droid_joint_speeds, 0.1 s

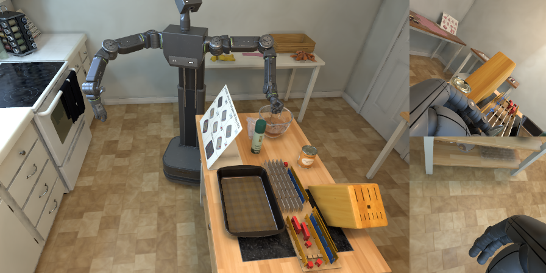R joints 95 42 -127 55 -60 62 124, 571 -394 982, -27 -44 -85, 43 74 -52, 30, tips 13 18 105, 20 60 105, 5 61 105, -8 34 55, -18 33 50. L joints 55 105 -96 98 108 31 74, 440 606 1098, 91 -36 -21, -36 -93 4, 0, tips 12 -31 104, 19 -40 104, 4 -40 103, -9 -36 47, -18 -36 43. Torso joints 832. Base. Camera 1679 447 1894, -75 -14 -64, -20 98 3

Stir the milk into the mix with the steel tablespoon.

[0.00, 0.00, 0.00, 0.00, 0.00, 0.00, 0.00, 0.63, 0.000, 0.000, 0.000, 0.000, 0.000, 0.000, 0.000, 0.000, 0.000, 0.000, 0.000, 0.000, 0.000, 0.000, 0.000, -0.06, 0.03, -0.05, -0.29, -0.57, 0.05, 0.67, 1.00, 0.000, 0.000, 0.000, 0.000, 0.000, 0.000, 0.000, 0.000, 0.000, 0.000, 0.000, 0.000, 0.000, 0.000, 0.000, 0.000, 0.000, 0.000, 0.00]
